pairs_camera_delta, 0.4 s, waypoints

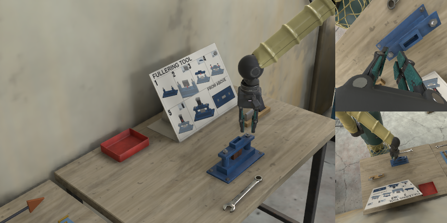R 294 49 1575, 5 86 50, -99 -4 17, 26. Base. Camera 988, -5 -86 -50

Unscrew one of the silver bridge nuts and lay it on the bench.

position x=+1 y=+14 z=+9 rotation rx=+2.2 ry=+30.0 rz=+17.5
